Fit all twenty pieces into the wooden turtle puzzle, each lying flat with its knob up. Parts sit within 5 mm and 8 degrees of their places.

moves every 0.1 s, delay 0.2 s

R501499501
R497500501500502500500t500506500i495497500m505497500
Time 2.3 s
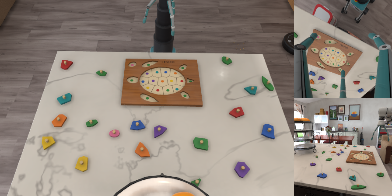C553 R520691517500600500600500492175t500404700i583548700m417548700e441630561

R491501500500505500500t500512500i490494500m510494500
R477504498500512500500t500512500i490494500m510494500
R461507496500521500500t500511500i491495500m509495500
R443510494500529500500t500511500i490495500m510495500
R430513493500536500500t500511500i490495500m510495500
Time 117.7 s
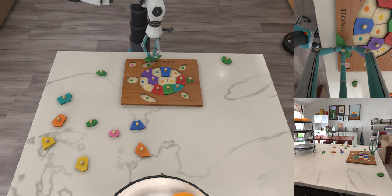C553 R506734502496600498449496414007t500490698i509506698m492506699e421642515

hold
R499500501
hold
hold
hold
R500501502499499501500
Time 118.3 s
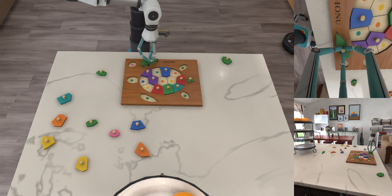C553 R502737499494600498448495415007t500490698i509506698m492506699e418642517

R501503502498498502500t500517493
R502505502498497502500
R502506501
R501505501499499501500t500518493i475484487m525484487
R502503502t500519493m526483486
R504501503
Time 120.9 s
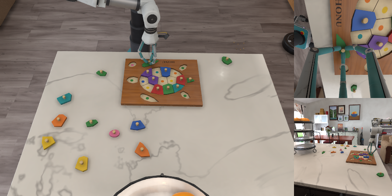C553 R503741499498600497450497413016t500485698i512508699m488508699e418642517

R480483497
R466484494
R449486490501500500500t500499500i501501500e461493532
R435489487e454492541
R427493485501500499500e453491547
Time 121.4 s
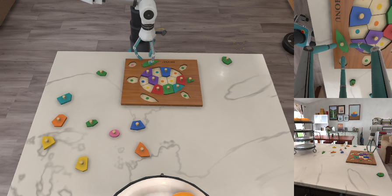C553 R498735498498600497450497413049t500469699i527515700m473516699e412640521

R423496484e456489549
R422498484e461490548
R422499484501500500500e468491544
R424502484e474494539
R427506485501500500500e480496533
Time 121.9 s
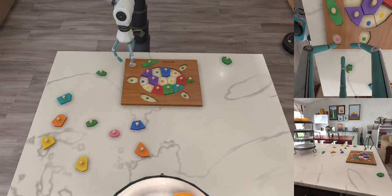C553 R471732491499600499450498413050t500468699i527516700m473516699e394636538

R437510487e485497526
R450513489e491500516
R467514493
R482512496
R492507499
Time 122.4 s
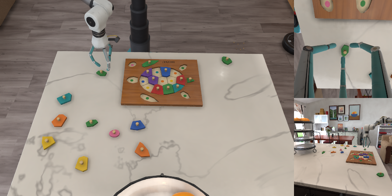C553 R443735485500600500450500413050t500468699i527516700m473516699e385634552

hold
R500500501500500500500
hold
hold
hold
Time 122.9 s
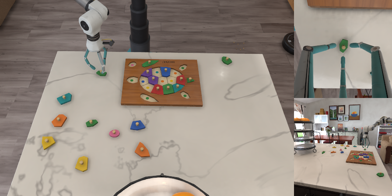C553 R438738484500600500450500413050t500468699i527516700m473516699e384635554

hold
hold
R503499501
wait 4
R501504500t500505500i495497500m504498500
R501510499t500511500i490494500m509495500
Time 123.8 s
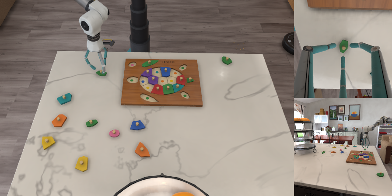C553 R438738484500600500450500413050t500468699i527516700m473516699e384635553

R501513499t500512500i490494500m509494500
R501512500t500512500i490494500m509494500
R501508501t500511500i490494500m509494500
Rt500505500i496497500m508496500
Rt500504500i496498500m504498500
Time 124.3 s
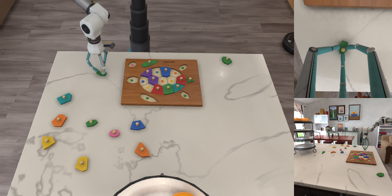C553 R438743483500600500450500413022t500484699i515509700m484509699e385635552

Rt500503499i496498498m503499499
Rt500510497i487493495m510494496
R500498501t500514495i482490492m516491493
R501491501t500512496i485491494m515492494
R502481500500499500500t500510496e499500502
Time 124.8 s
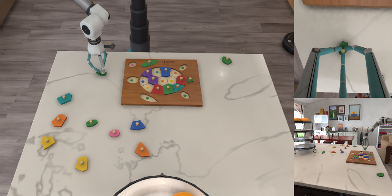C553 R438743484500600500450500413009t500490699i509506699m489506699e385635552

R510470497500494500500i486491494m514492494e501501498
R520464494500487499500t500509497i487492495
R536468488500476499500
R552477483500466499500t500510496i485491494m515492494
R565487478501458499500e532509450
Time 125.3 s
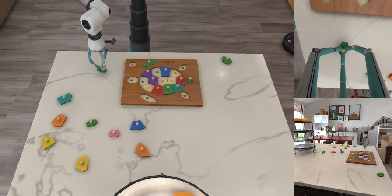C553 R442735482501600500457500410008t500490699i509506699m490506699e385635552

R573494474501453499500e540512444
R577497472501450498500t500511496i483490493m516491493e546515442
R578499472501448498500t500513495i482489492m518490492e553514442
R579498473501448498500i481489491m519490491e558514444
R579499473501447498500t500514495i480489491e563515447
